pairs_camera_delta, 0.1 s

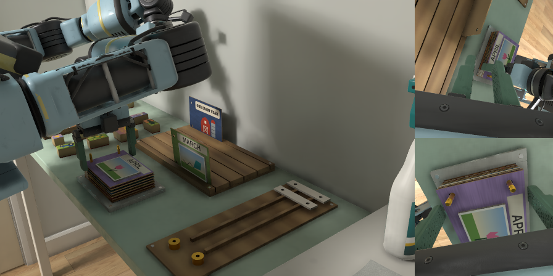R -230 45 1041, 5 92 40, 81 -26 52, 110. L -110 -150 1084, 10 95 -28, -64 -16 -75, 24. Base. Camera 1278, -5 -92 -39

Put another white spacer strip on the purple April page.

R: position x=+0 y=-4 z=-2 rotation rx=+0.1 ry=+0.0 rz=+0.0 | base forward=+0 left=+0 turn_left=+0.0
